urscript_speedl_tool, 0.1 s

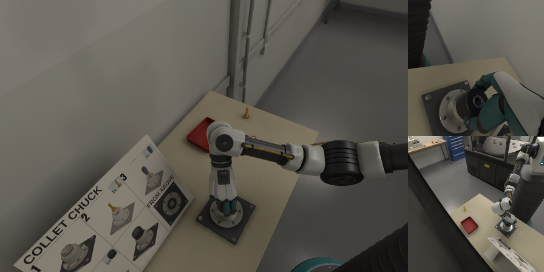R 49 717 343, 0 100 0, 6 0 -100, 53, tips 16 13 124, 24 80 125, 6 80 125, -10 42 56, -22 42 51. Base. Camera 815, -2 76 65, 100 3 0

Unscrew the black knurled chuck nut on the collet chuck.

speedl(in_tool([0.001, -0.001, -0.004, -0.02, -0.01, -0.16]), a=5)
rq_move(152)
set_thumb([0.000, -0.075, 0.005])
set_index([0.005, 0.050, 0.004])
set_middle([0.000, 0.040, 0.006])
set_ring([0.000, 0.000, 0.000])
set_little([0.000, 0.000, 0.000])
set_base([0.000, 0.000, 0.00])
